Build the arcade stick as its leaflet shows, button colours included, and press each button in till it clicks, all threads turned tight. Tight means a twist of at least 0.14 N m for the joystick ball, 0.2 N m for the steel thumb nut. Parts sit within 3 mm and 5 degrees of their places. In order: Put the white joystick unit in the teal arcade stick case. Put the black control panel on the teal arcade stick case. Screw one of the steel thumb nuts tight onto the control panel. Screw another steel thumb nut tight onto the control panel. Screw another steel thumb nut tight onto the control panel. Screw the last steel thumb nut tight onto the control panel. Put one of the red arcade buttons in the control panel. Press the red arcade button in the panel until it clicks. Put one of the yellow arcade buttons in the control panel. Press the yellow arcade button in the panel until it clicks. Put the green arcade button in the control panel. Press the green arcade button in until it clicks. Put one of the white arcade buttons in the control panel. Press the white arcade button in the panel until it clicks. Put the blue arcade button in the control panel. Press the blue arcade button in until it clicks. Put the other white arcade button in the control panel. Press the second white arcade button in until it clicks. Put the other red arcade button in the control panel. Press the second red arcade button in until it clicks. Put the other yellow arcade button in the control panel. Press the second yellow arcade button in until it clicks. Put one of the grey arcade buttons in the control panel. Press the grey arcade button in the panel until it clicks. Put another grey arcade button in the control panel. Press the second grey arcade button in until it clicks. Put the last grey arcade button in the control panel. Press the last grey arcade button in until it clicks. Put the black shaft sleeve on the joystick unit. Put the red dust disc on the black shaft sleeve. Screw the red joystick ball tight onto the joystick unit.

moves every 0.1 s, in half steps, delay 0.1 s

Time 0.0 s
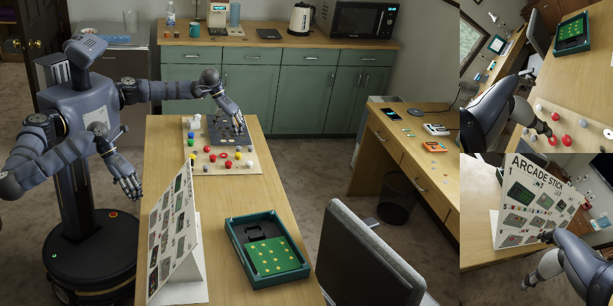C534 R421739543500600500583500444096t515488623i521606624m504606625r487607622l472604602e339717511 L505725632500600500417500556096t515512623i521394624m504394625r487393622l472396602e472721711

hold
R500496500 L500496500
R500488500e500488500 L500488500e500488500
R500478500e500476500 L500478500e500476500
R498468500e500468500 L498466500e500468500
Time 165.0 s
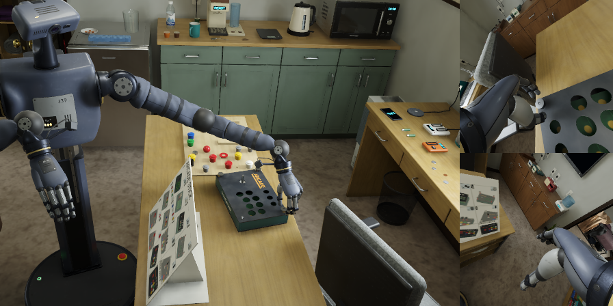C534 R395694469500600500564500423096t515488623i521606624m504606625r487607622l472604602e305669464 L564764558499600500447499585041t515481624i523425625m506425625r490459562l479461557e482702606

L498498496500426498500t500499500r500500502l500500502e470536530
L498500496500420498500r500500502e470546504
L500500500500416500500r500500502
L502500500500414500500
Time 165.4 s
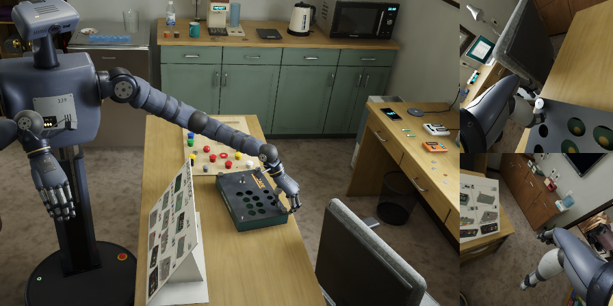C534 R395694469500600500564500423096t515488623i521606624m504606625r487607622l472604602e305669464 L564764558500600500411500545040t515481624i524425625m507425625r490459564l478461559e477709614

L502498500500424500500r500501501
L500500500500442500500r500501501
L498502500500464500500
L498508502
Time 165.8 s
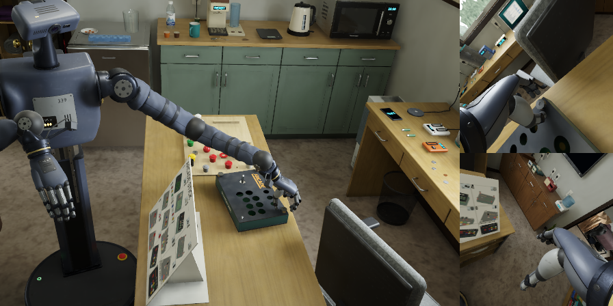C534 R395694469500600500564500423096t515488623i521606624m504606625r487607622l472604602e305669464 L564764558500600499400500497040t515481624i524425625m507425625r490460566l478461559e475714608

L498508502
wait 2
L500500500
Lt500495500i500504500m500505500
L502498500500504500500
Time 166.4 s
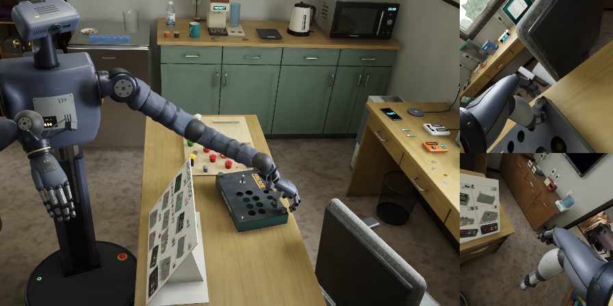C534 R395694469500600500564500423096t515488623i521606624m504606625r487607622l472604602e305669464 L564765558500600500400500494040t515481624i524425625m507425625r490460566l478461559e474714606

L502498500500506500500i500504500m500505500
L500500502500506500500t500496500i500504500m500505500
L500500500500506500500t500496500i500504500m500505500
L500500500500506500500i500504500m500505500
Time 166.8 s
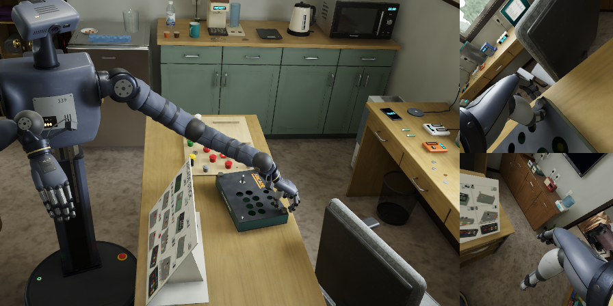C534 R395694469500600500564500423096t515488623i521606624m504606625r487607622l472604602e305669464 L564765558500600500400500497030t515476624i524430625m507431625r490460566l478461559e475714607

L500500500500506500500t500496500i500504500m500505500
L500500500500506500500t500501500i500504500m500505500
L500498500500506500500t500501500i500504500m500505500
L500498502500510500500i500504500m500505500
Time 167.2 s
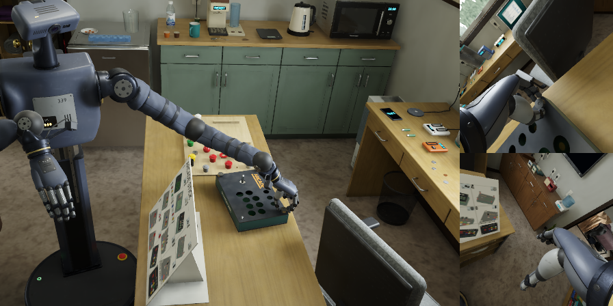C534 R395694469500600500564500423096t515488623i521606624m504606625r487607622l472604602e305669464 L564765558500600500400500502022t515473625i524435625m507437625r490460566l478461559e475714607

L500500500500522500500i500504500m499500500
L500500500500532500500i500505500m500499499
L498500500500538500500t501489498i499504499m499506498r500500499
L498500500500538500500t502480495i498507497m500510496r500500497l501500497
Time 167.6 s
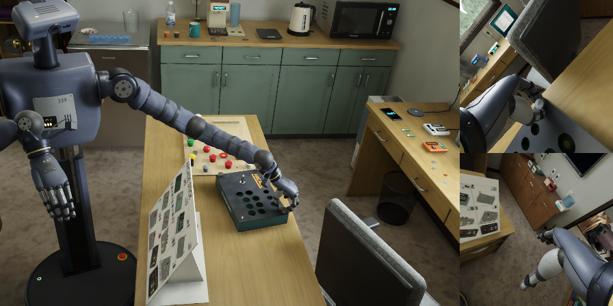C534 R395694469500600500564500423096t515488623i521606624m504606625r487607622l472604602e305669464 L564765558500600500401500517021t515474625i524439626m506439626r490460566l478461559e475713610

L500500500500538500500t502477493i498510496m499512496
L500500500500538500500t502478492i498512495m500511495r500500497
L498498498498538500500t501477492i499513495m499511495r500500497l501499498
L498498498498540500500t499478492l501499498
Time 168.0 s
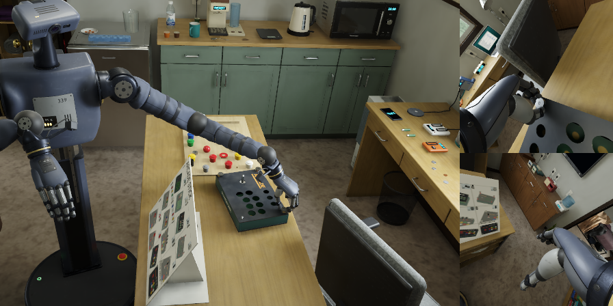C534 R395694469500600500564500423096t515488623i521606624m504606625r487607622l472604602e305669464 L564765559500600500410500544015t517470624i523438625m506442625r490460563l479461557e476710613

L498498498500540500500t498477492i498515495m499511495r500500497l500500498
L498498498500538500500t498474490i497517494m500511495r500500497l500500498
L498498498500538500500t498470488i497519493m500512494l500500498
L498498498500540500500t497469487r500499497l500499498
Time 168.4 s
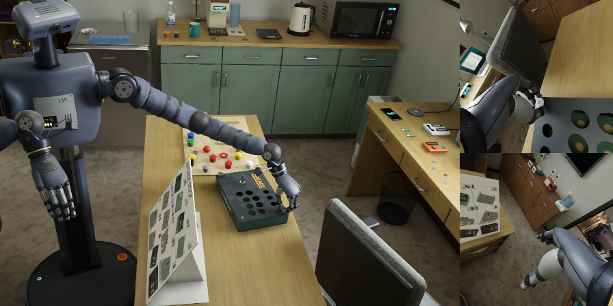C534 R395694469500600500564500423096t515488623i521606624m504606625r487607622l472604602e305669464 L565765559500600500426500567014t519470624i524437625m505445624r490460560l479460554e478708612

L496498498500540500500t495470487i497520492l500499498
L498498498500540500500
L498498496500540500500
L498496496500538500500t491471487r500499499l500499499
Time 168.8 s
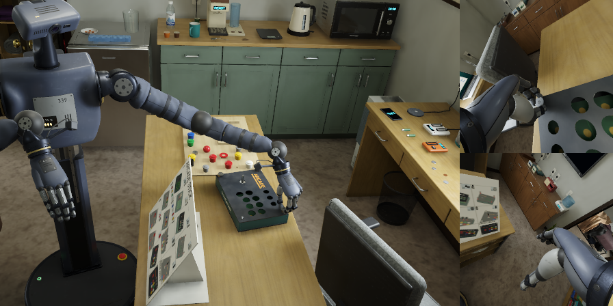C534 R395694469500600500564500423096t515488623i521606624m504606625r487607622l472604602e305669464 L564765559500600500447500585011t522468624i524437625m504446624r490459557l478459552e480705606

L496496498500524500500
L496496498500510500500t489471487
Lt488471487r499498499
hold
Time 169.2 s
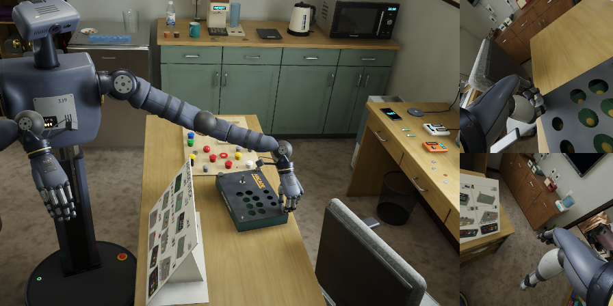C534 R395694469500600500564500423096t515488623i521606624m504606625r487607622l472604602e305669464 L565765558500600500462500593011t523468623i524437625m504447624r490458556l478458551e483702599

Lt495479492i498516495m501508496r500499500
Lt496493498i499505499m501503499r500501500
L496494496t500501500i500499500m500499500
Lt499502500i499498500m499497500r500501500
L496494498t499503500i500497500m499496500
L496494498t499503500i500496500m500495500
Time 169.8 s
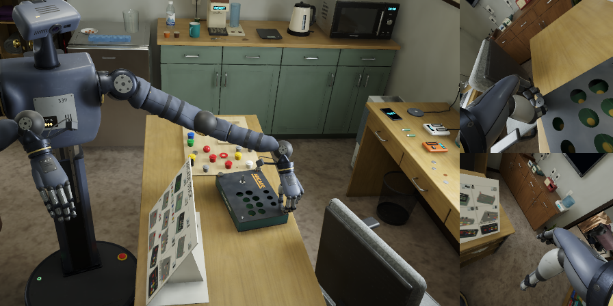C534 R395694469500600500564500423096t515488623i521606624m504606625r487607622l472604602e305669464 L565765558500600500463500593015t524470624i524435626m504446624r490458556l478458551e483701599

L496494498t495512500i500489499m500481500r500501502l500502504
L498496500t493511501i500492500m502479500r500501506l500501503
L500498502500498500500t493507500m503483500l501502506
L502498502500482500500i500499500m502495500
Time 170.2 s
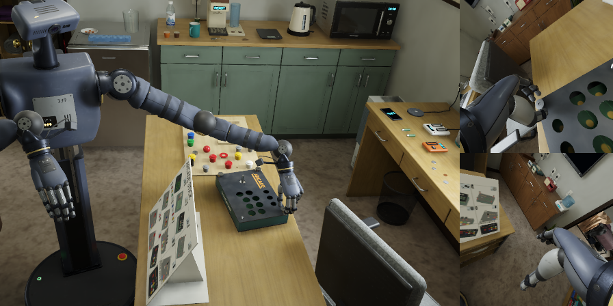C534 R395694469500600500564500423096t515488623i521606624m504606625r487607622l472604602e305669464 L564764558500600500463500593036t520479624i524426625m504429625r490459558l478460553e483701600

L500500502502464500500t498499500m501502501r500500502l500500503
L496500500500444500500r500500502l500500502e467546548
L498498498498428500500t499500500r500500502l500500502e460554536
L500500502500420500500t499500500r500500502
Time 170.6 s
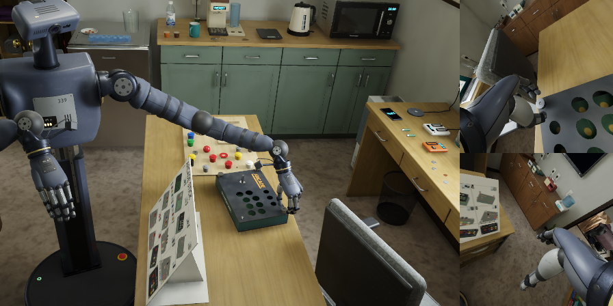C534 R395694469500600500564500423096t515488623i521606624m504606625r487607622l472604602e305669464 L564764558500600500442500581041t516481624i524426625m506425625r490459563l478460557e479707607

L500500500500418500500r500500502e475532509
L500500498500416500500r500500502
L500500498500416500500l501501501
L500498498500428498500
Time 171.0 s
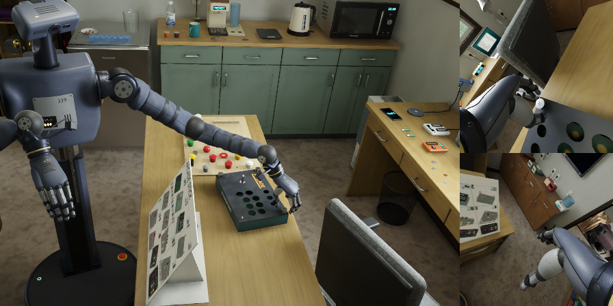C534 R395694469500600500564500423096t515488623i521606624m504606625r487607622l472604602e305669464 L564764558499600500406500535040t515481624i524426625m506426626r490460565l478460559e473715609

L500500500500444500500
L500504500502468500500
L498508502
L498508502
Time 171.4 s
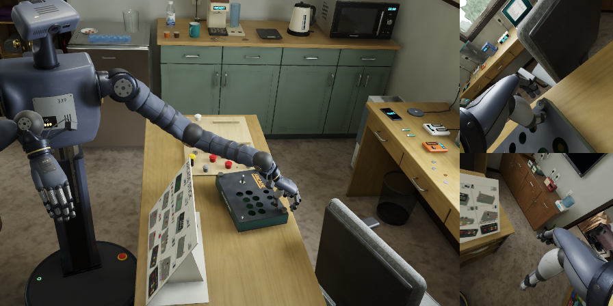C534 R395694469500600500564500423096t515488623i521606624m504606625r487607622l472604602e305669464 L564764558500600499400500494040t515481624i524426625m506426626r490460566l479461560e472718602

L500504502500500502500
L500500500
hold
Lt500498500i500503500m500503500
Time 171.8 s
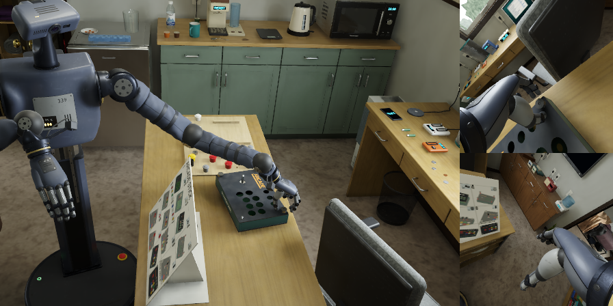C534 R395694469500600500564500423096t515488623i521606624m504606625r487607622l472604602e305669464 L564765559500600500400500494040t515481624i524426625m506426626r490460566l479461560e472718602

L500500500500502500500t500495500i500505500m500506500
L500500500500504500500
L498500500500506500500t500496500i500505500m500506500
L498498500500506500500t500496500i500505500m500506500
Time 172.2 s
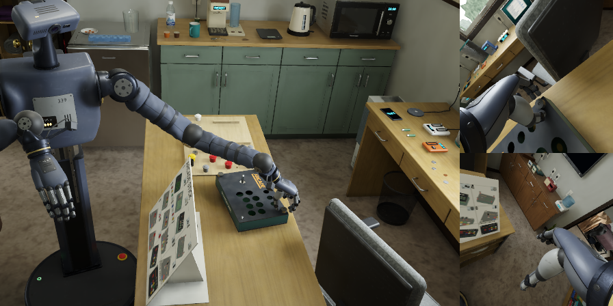C534 R395694469500600500564500423096t515488623i521606624m504606625r487607622l472604602e305669464 L564765558500600500400500495032t515477624i524430625m506430626r490460566l479461560e472718602

L500498500500506500500i500505500m500506500
L500500500500506500500t500496500i500505500m500506500
L500500500500506500500t500496500i500505500m500506500
Lt500496500i500505500m500506500
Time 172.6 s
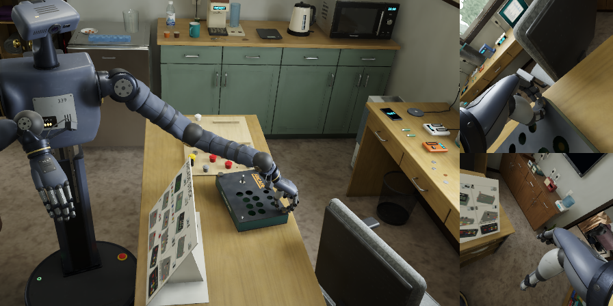C534 R395694469500600500564500423096t515488623i521606624m504606625r487607622l472604602e305669464 L564765558500600500400500500022t515473624i524435625m506437626r490460566l479461560e472718603

L500500500500506500500t500501500i500506500m500501499
L498500500500510500500t500490497i499505498m500505497r500500499l500500499
L498500502500520500500t502477492i498509496m500511494r500500497l500500498
L500500500498532500500t503467486i497515493m499516492l500500497
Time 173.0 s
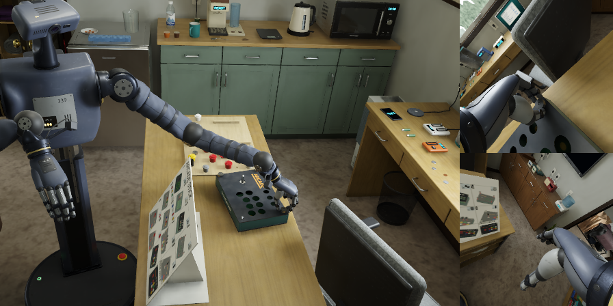C534 R395694469500600500564500423096t515488623i521606624m504606625r487607622l472604602e305669464 L564765558500600500400500505018t515472624i524439626m506440626r490460566l479461560e472717604

L500498500498538500500t502472490i497514495m499514494r500500497l501500497
L500498500500538500500t501470488i497515494m499514493r500500497
L500498498500538500500t499469487i497516494m500514493r500500497l501499497
L500498498500538500500r500500497
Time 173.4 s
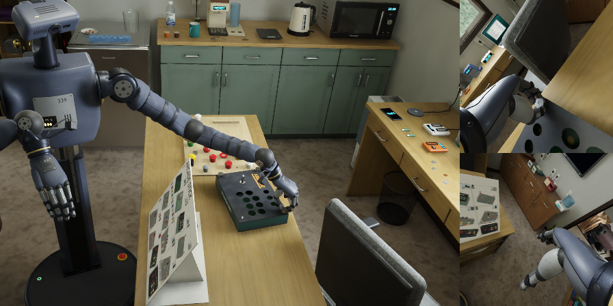C534 R395694469500600500564500423096t515488623i521606624m504606625r487607622l472604602e305669464 L564765559499600500404499529014t520470624i524438625m505443625r490460562l479461556e473715608

L500498498498538500500t496469487r500500497l500500498
L500498498498540498500t494470487i497517493m500512494l500500498
L498498496500540498500t492470487i497518493m500511494r500499497
L496498494500540500500
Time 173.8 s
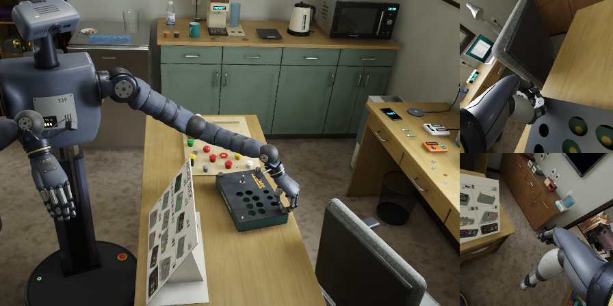C534 R395694469500600500564500423096t515488623i521606624m504606625r487607622l472604602e305669464 L565765559500600500416500554013t519469624i523437625m505445624r491460559l479461554e475713610

L496498494500540502500t499471488i498520493m500506497l500499499
L496498494500540500500
L494498492500540500500t500469487i498523491r499499499l500499499
L491500491500540502500t507476490i498523491m500508496l500499499
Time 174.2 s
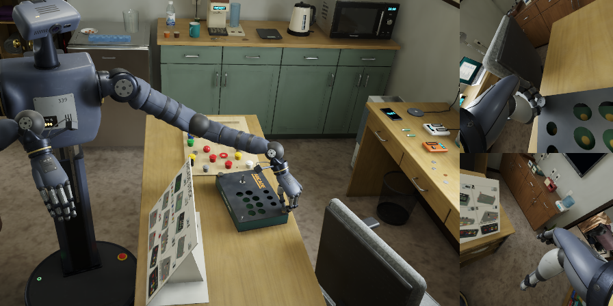C534 R395694469500600500564500423096t515488623i521606624m504606625r487607622l472604602e305669464 L565765559501600500435500576004t509463622i523437626m505451621r491459557l479460552e478709608

L491500491500540502500t510475489i498521492r499499499
L488502497502540502500r500499499l500499499
L486502501502528502500m499512495
Lt508477489i496518493
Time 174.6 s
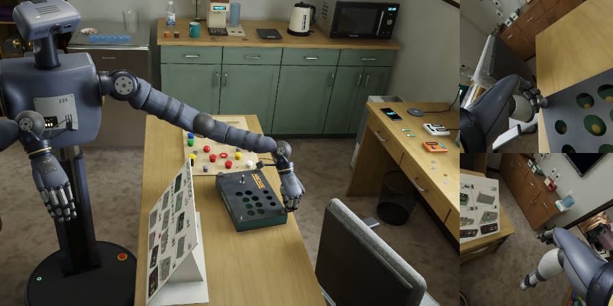C534 R396694469500600500564500423096t515488623i521606624m504606625r487607622l472604602e305669464 L566764558501600500458501591000t510458621i524441625m506449622r490458556l478459551e482704599

L486502501500504504500
Lt507477489i497519493m496513493
Lm496514493
L486504501i497520492
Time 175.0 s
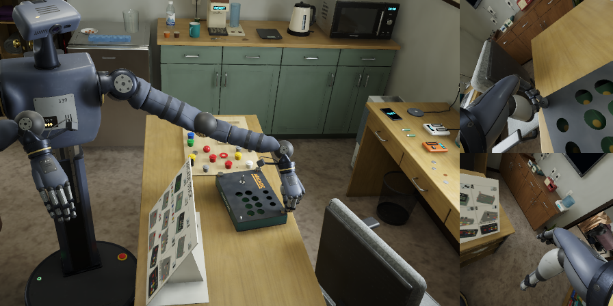C534 R395694469500600500564500423096t515488623i521606624m504606625r487607622l472604602e305669464 L566764558501600499463501593000t511457621i523441626m508448624r490457556l478458551e483702597

Lt506485494i497514494m497509495r500500501l500501501
L484504505t504505501i499498498m499493499r500501504l501502505
L486502505t504523504i501487500m500484501r500502508l501503506
Lt504528504i501486499m500479501r500502506l501502507
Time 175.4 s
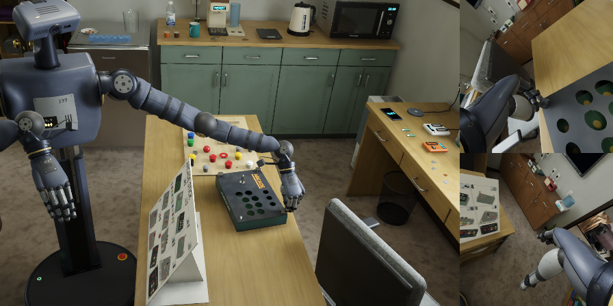C534 R395694469500600500564500423096t515488623i521606624m504606625r487607622l472604602e305669464 L566764557501600499463501593000t511455620i523441626m506446624r490458557l478459552e483702598

L488502503t505532505i500484500
L494502502t503520501i500492500r500500502
L489492509t500505500m500497500r500500502
L477480519t499497500i500501500r500500502l500500501
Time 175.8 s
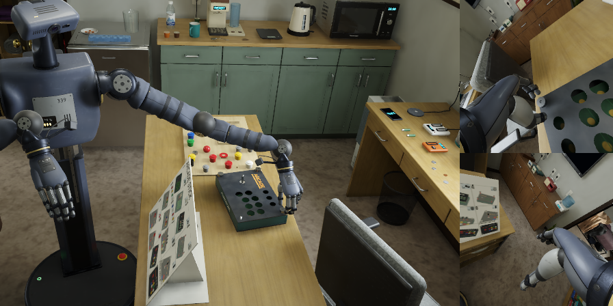C534 R395694469500600500564500423096t515488623i521606624m504606625r487607622l472604602e305669464 L564764558500600499463501593045t516485625i524424625m506426625r490460563l479461559e483703599

L458480531502494500500i500501500r500500502e463540580
L446484539500486500500e447552581
L439490546500480502500e437554578
L430494556500478502500t500499500e429548582
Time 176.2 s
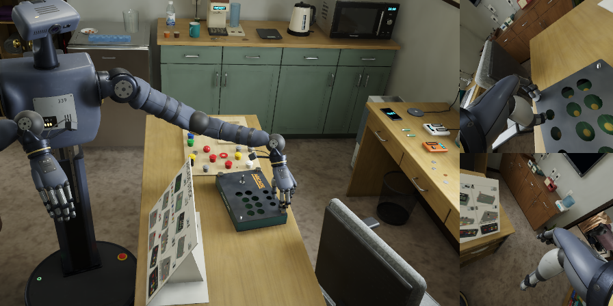C534 R395694469500600500564500423096t515488623i521606624m504606625r487607622l472604602e305669464 L556760564500600500459500591043t515483625i524425625m506425625r490460566l479461560e475711614

L422498563500478502500
L416500567500478500500
L414500569500478500500
L416502569500478502500
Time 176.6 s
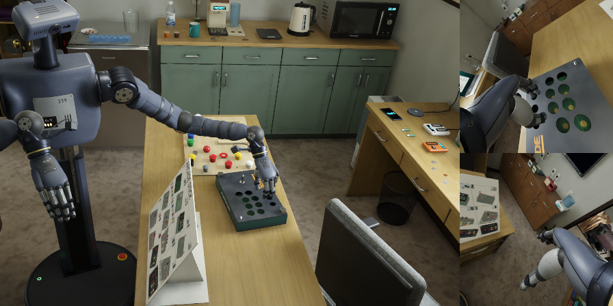C534 R395694469500600500564500423096t515488623i521606624m504606625r487607622l472604602e305669464 L541759576501600500445501583042t515482625i524425625m506425625r490460566l479461560e458720631

L418502569500478502500
L421504571502478502500
L423504575502478502500
L423502577500478502500
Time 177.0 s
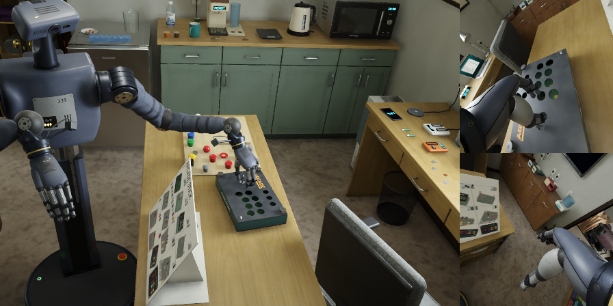C534 R395694469500600500564500423096t515488623i521606624m504606625r487607622l472604602e305669464 L523759592501600500432501573042t515482625i524425625m506425625r490460566l479461560e438725643

L425502578500478502500
L429502580500478502500
L431502582500480502500
L435500584500480500500e407492508
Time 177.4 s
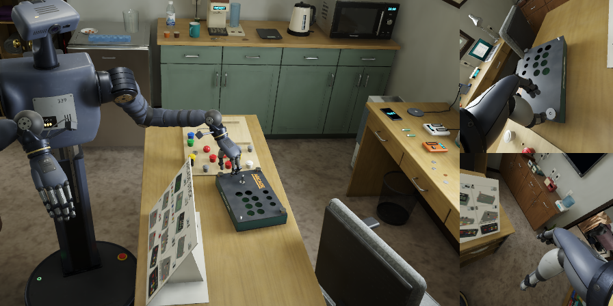C534 R395694469500600500564500423096t515488623i521606624m504606625r487607622l472604602e305669464 L508759609500600500421500561042t515482625i524425625m506425625r490460566l479461560e416726649

L437500586500478500500
L439502586500478502500
L440502589502478502500
L444500591502478500500
